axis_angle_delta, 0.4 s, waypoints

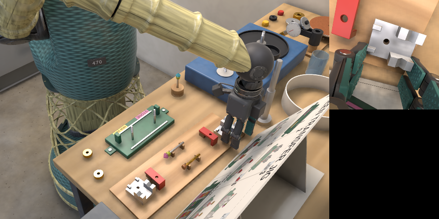R 620 292 30, 0 0 -100, -46 89 0, 55. Camera 1137 -105 697, -68 25 -68, 34 94 1

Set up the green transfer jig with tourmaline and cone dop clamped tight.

position: -0.3 -0.3 5.3; rotation: 0.03 -0.01 1.00 1.5; gripper: 4.4
